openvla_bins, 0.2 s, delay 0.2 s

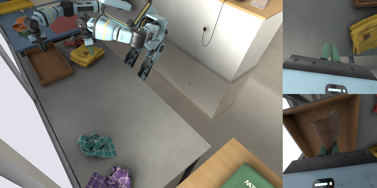R -763 -356 1444, 0 64 77, 80 -46 39, 10. L -320 -266 1191, 0 65 76, -34 -72 61, 8. Base. Camera 954, 0 -65 -76

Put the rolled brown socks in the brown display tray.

128 131 131 127 128 128 19 128 128 128 128 128 128 21 128 128 128
